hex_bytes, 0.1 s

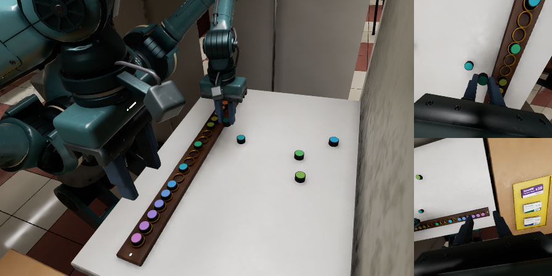R -117 253 249, 0 100 0, -40 0 -92, 44. L -3 462 639, 0 100 0, -92 0 40, 22. Base. Camera 532, -8 63 77, 99 12 0

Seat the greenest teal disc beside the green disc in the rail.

8008008008008008009A390E892804800800800DE4800800800
